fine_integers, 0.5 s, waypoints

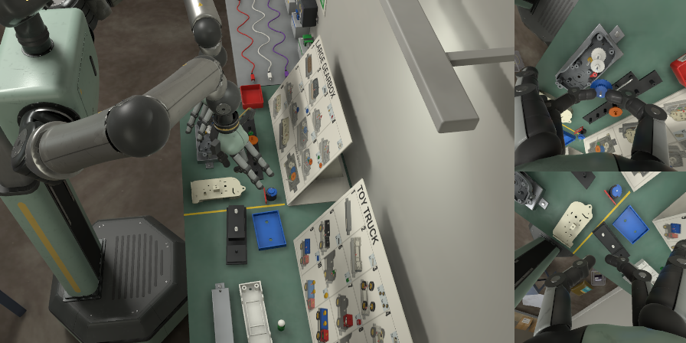R 460 -149 215, 3 -2 -100, 76 -64 4, 14, tips 0 -16 145, 23 102 130, 0 15 146, -23 102 129. L 426 125 96, -4 -3 -100, 73 68 -5, 11, tips 0 16 129, 23 -91 138, 0 -13 131, -23 -90 138. Base. Camera 445 -957 1251, 6 60 -80, 99 -10 0
45986,-14897,21464,28183,13105,297,1363,0,-1640,14484,2303,10227,12954,0,1493,14638,-2303,10219,12918,42636,12488,9566,-12406,-28622,719,1112,0,1605,12918,2303,-9120,13800,0,-1277,13079,-2303,-9028,13823,0,0,0

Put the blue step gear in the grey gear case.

45988,-14913,21492,28153,13205,315,1388,0,-1585,14444,2303,10191,12980,0,1473,14608,-2303,10226,12910,40247,10901,7205,-12466,-28555,775,0,0,1367,12807,2303,-9110,13809,0,-967,12903,-2303,-9037,13814,-1,17,2
